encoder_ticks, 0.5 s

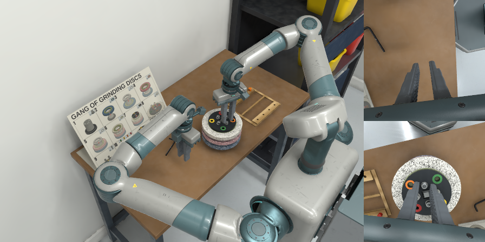R joints 118 48 -113 126 -75 78 99, 479 -229 143, 0 0 -100, 43 90 0, 22. L joints 95 23 -83 115 98 -96 -1, 493 39 147, 0 0 -100, -100 7 0, 22. Torso joints 661. Base. Camera -75 694 1275, 45 -51 -73, -77 -64 -2
3396,2593,767,3487,1191,2940,3170,22,3134,2308,1100,3361,3165,959,2036,22,661,0,0,2048

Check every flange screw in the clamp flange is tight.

3381,2612,780,3457,1183,2965,2830,22,3135,2308,1101,3360,3166,959,2036,22,660,0,0,2048
